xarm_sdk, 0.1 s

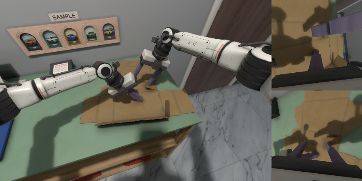R 599 -49 820, -3 41 -91, 6 -91 -41, 85. L 514 -41 776, 4 -59 -81, 5 -81 59, 0. Base. Head -2 50. Camera 144 -2 1285, 64 -2 -77, -4 -100 0
right.set_servo_cartesian([599.4, -48.6, 820.0, -155.5, 0.0, 3.9])
right.set_gripper_position(562)
left.set_servo_cartesian([513.6, -40.9, 775.8, 144.0, -0.4, 3.7])
left.set_gripper_position(0)
base.move(0.0, 0.0, 0.0)
head.move(-2.1, 50.1)

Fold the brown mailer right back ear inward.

right.set_servo_cartesian([600.5, -44.3, 801.5, -155.4, 0.0, 3.8])
left.set_servo_cartesian([510.6, -40.8, 759.0, 145.1, 0.2, 3.6])
left.set_gripper_position(3)
base.move(-0.1, 0.0, 0.0)
